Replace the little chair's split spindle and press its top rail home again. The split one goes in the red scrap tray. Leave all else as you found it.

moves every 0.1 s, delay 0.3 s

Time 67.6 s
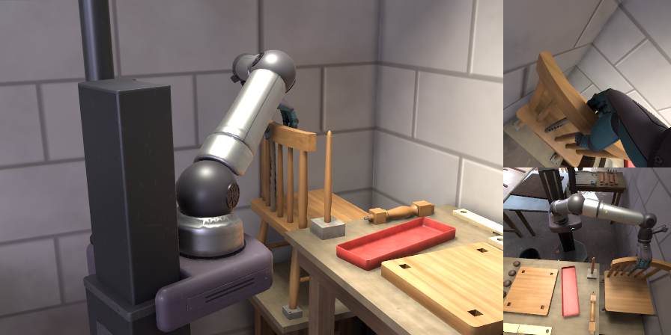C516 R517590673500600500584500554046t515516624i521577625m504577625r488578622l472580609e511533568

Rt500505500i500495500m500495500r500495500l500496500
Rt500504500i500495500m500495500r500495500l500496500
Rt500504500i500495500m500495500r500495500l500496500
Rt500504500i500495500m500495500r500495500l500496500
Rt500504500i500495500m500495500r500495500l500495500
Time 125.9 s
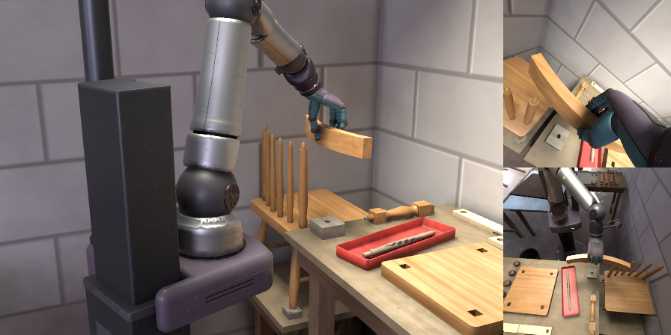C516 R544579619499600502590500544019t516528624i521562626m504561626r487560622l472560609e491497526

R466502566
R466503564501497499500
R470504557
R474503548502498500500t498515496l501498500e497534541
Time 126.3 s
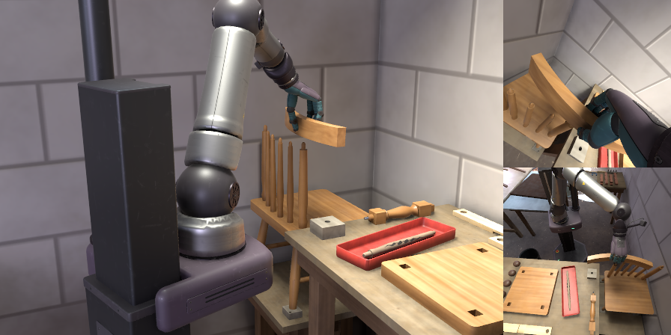C516 R532578644499600502589500546019t516528624i521562626m504561626r487560622l472560609e493504543

R482502535
R488501524501499500500
R493499513
hold
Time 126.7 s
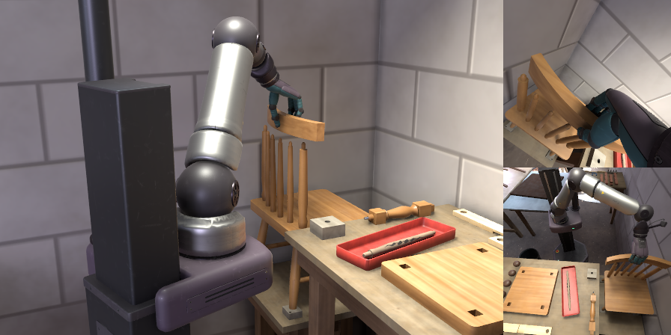C516 R520580667499600502587499549019t516528624i521562626m504561626r487560622l472560609e491519563

hold
R500498498501500500500
R500498498
hold
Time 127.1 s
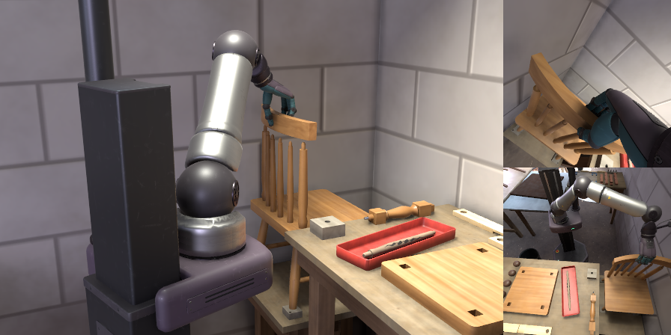C516 R517580673500600502587499549019t516527624i521562626m504561626r487560622l472559610e490522566

hold
hold
R500498498
R501497497
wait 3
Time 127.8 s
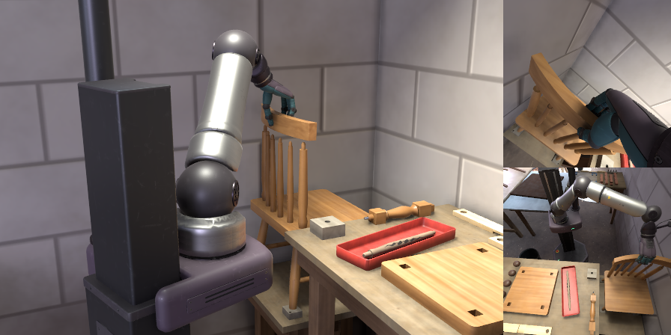C516 R517580673499600503587499549019t516527624i521562626m504561626r487560622l472559610e490522566

Rt497515496m501497498l500500499
Ri500494498l500501500
hold
Rt498515496
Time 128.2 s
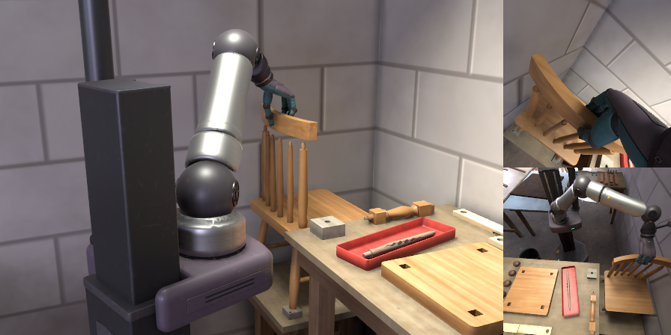C516 R518580672499600503587499549019t516527624i521562626m504561626r487560622l472559610e491521565

Ri500493498l500498499
hold
hold
hold
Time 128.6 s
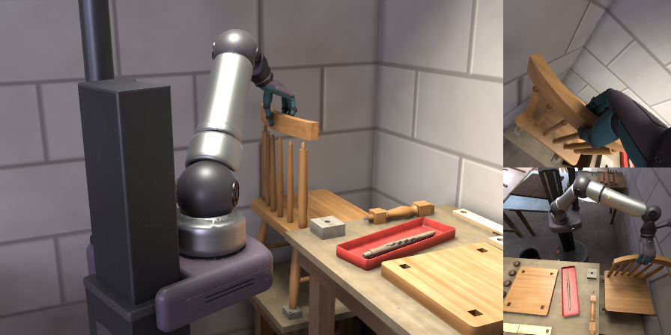C516 R517580672499600503587499549019t515528624i521563626m504562625r487560622l472561610e491521565

hold
R499500498500500499500
R499502498500501499500
R498503497500502498500
R499504497500502498500
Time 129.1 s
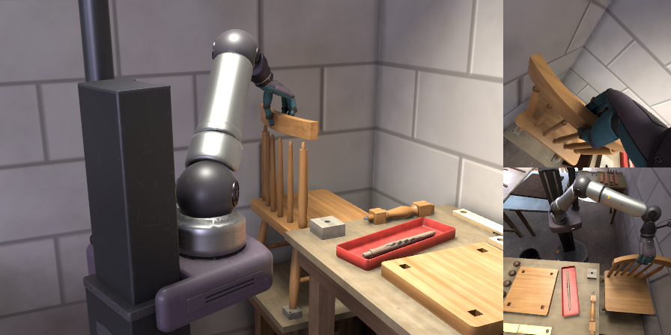C516 R517580672500600503587499549019t515528624i521563626m504562625r487560622l472560609e490521565

R499504497500502498500
R499504498
R499504499
R499504499
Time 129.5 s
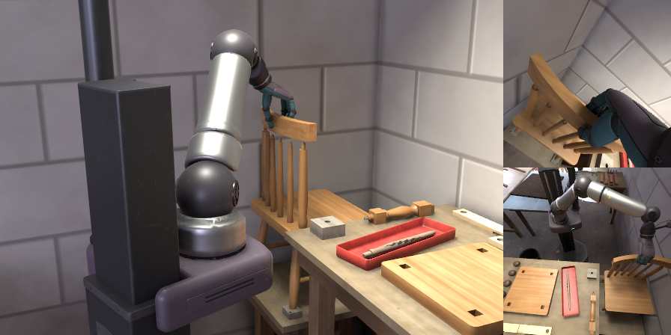C516 R517582672502600503588497547019t515528624i521563626m504562625r487560622l472560609e489522566

R500505498
R500505498
R500505498
R500504498
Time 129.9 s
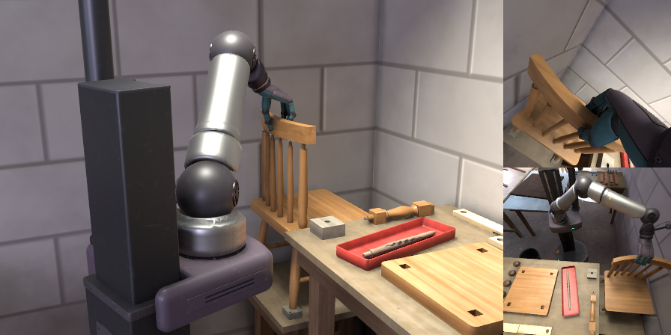C516 R517584672502600503588497547019t515528624i521563626m504562625r487560622l472560609e489522566

R500503498
hold
hold
hold
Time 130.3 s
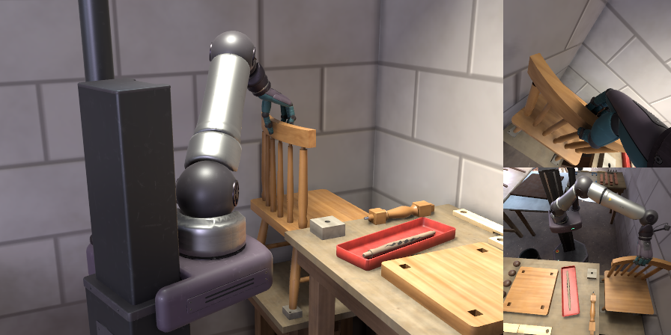C516 R517587672502600503588497547019t515528624i521563626m504562625r487560622l472560609e489522566

Rt501509498i499495498m500499499r500499500l501500500
Rt503528491i499485495m500494498r501496499l501499500
Rt505543479i499477490m500489495r501494498l501498500
R500499499t506548474i499473488m500487494r501493497
R500500499t505547474m500487494l500497499
R500502498
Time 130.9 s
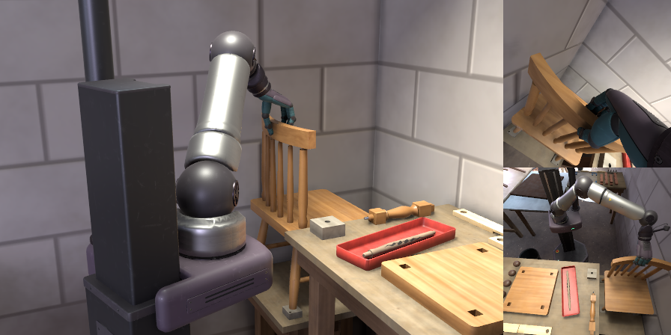C516 R517587672502600503588497547019t516528624i521563625m504562625r487560622l473561609e489522567

R501503498i500473488m501487494l500497499
R501505498
R501506498
R501508498
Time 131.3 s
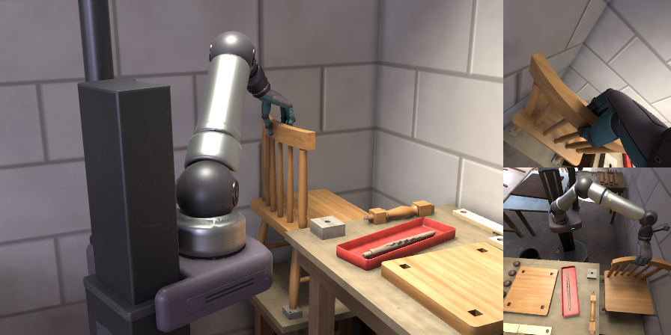C516 R517587672502600503588497547017t516530624i519562625m503561625r488560622l472560609e489522567

R501509498
R501511498
R501513498
R500514498
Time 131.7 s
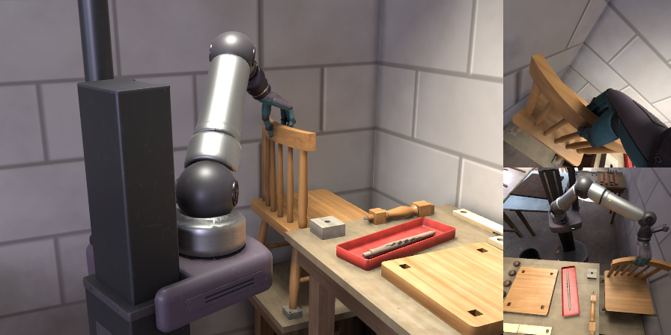C516 R517589672502600503588497547017t516530624i519562625m503561625r488560621l472560609e489522567

hold
R501513498
R501508498
R501503498
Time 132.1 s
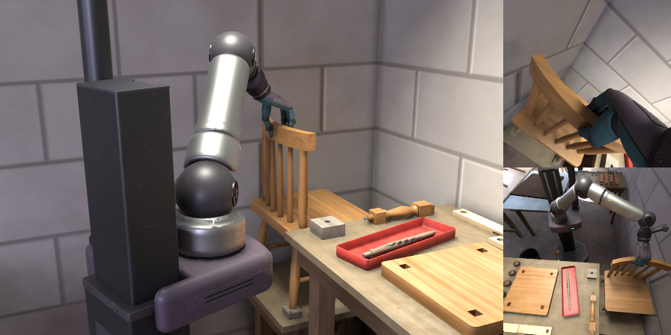C516 R517589672502600504588496547017t516530624i519562625m503561625r488560621l472560609e489523567

R501502498
hold
hold
R500498498500500500500
hold
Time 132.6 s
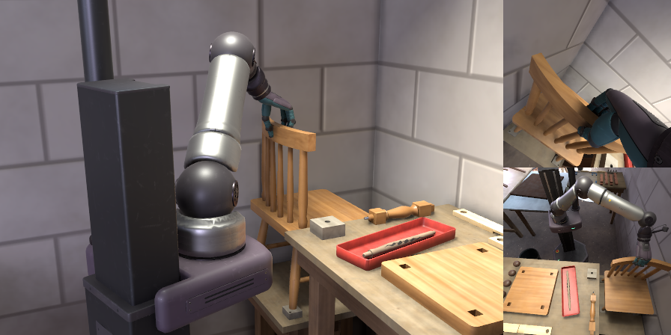C516 R517589672502600503588497548017t516530624i519562625m503561625r488560621l472560609e489523567

hold
hold
R500498498500500500500
hold
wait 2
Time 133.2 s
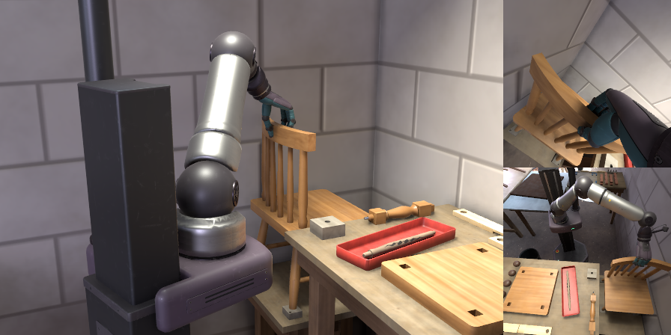C516 R517589672502600503588497548017t516530624i519562625m503561625r488560621l472560609e489522567

Rt505546475i500474489m501488495r501494498
R500499498t502524492i500487496m501494498r500497499l500499500
Rt500499500i499500500m500501500r500501500l500501500
R499499499t499498500i498502500m500502500r500502500l500503500
Rt499496500i499504500m499504500r500504500
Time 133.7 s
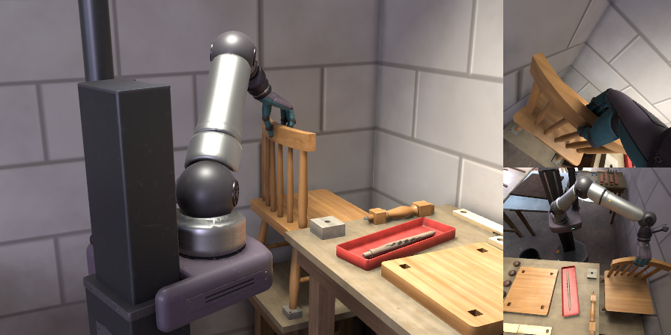C516 R517589672501600502587498548017t517530624i522563626m504561625r488560621l472560609e489522566

Rt499490499i499511499m500512500r500513500l500511500
Rt499486499i500515499m500515500r500515500l500514501
Rt499491500i501510500m501511500r500512500l500514500
Rr500506500l500509500
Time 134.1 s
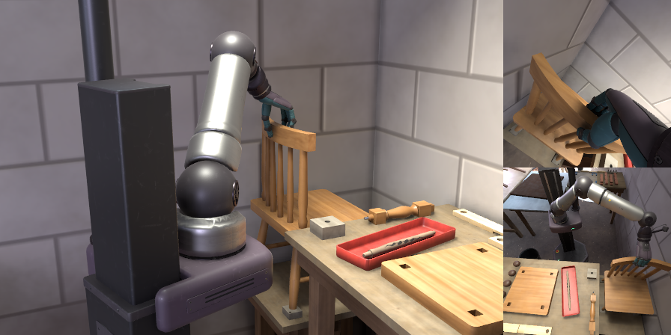C516 R517589672502600503588497548024t516526625i520566626m503565625r488563622l472563609e489522566

Rt500501500
Rt500501500l500502500
R500493498500501500500t500501500i500499500
R501484498500502499500
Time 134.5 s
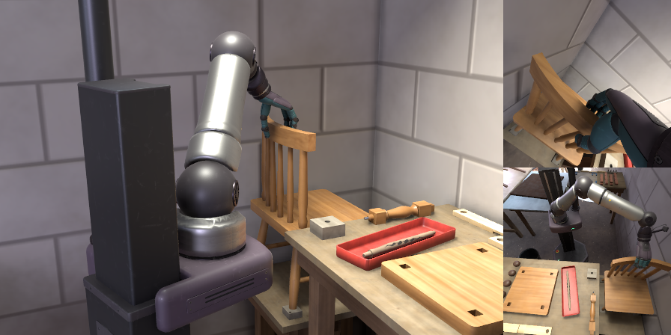C516 R517589672502600503588497548047t515515624i521578626m504578625r488577622l472579609e489522567

R499469497
R496455496
R485451488
R470456478
R460467472
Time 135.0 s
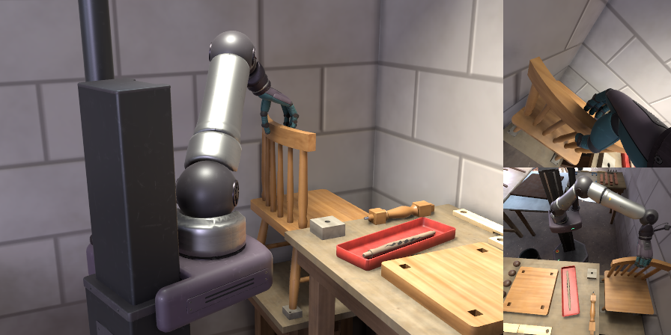C516 R517584672502600502588497547046t515516624i521577626m504578625r487578622l472579609e489522566

R459475471
R466482475
R474487480
R483491487
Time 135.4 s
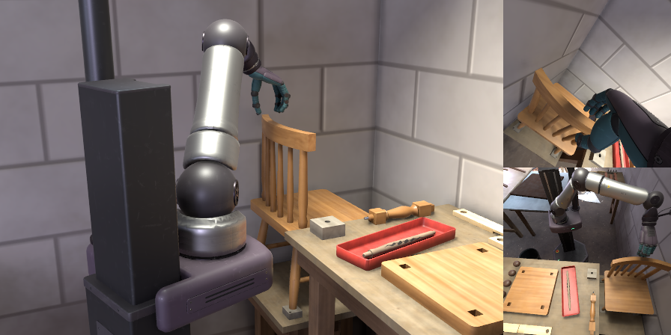C516 R506568665503600503588496547046t515516624i521577626m504578625r487578622l472579609e483513557

R492495493
hold
hold
hold
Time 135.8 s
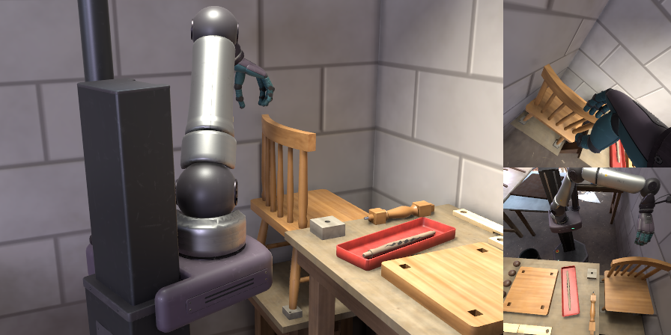C516 R498564659503600503588496547046t515516624i521577626m504578625r487578622l472579609e480509553

hold
hold
hold
hold
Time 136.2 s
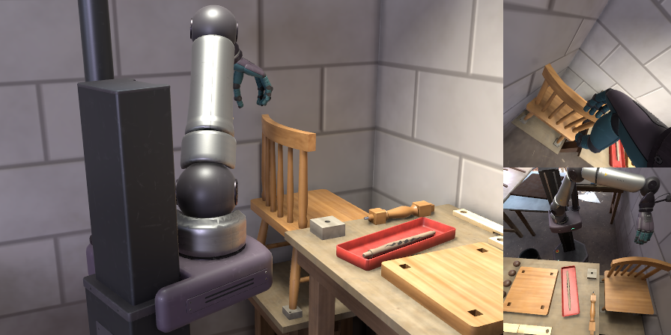C516 R498563658503600502588497547046t515516624i521577626m504578625r487578622l472579609e480509553

hold
hold
hold
hold
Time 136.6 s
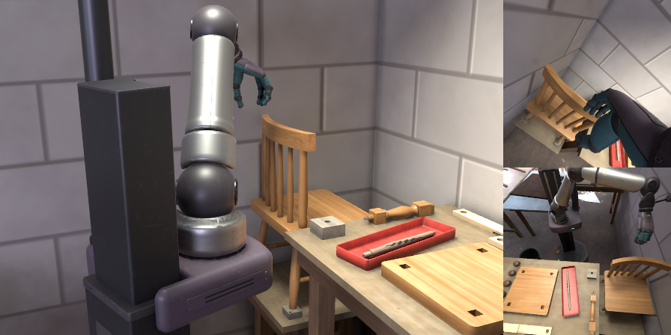C516 R498563658502600502588497547046t515516624i521577626m504578625r488578622l472579609e480509553

done
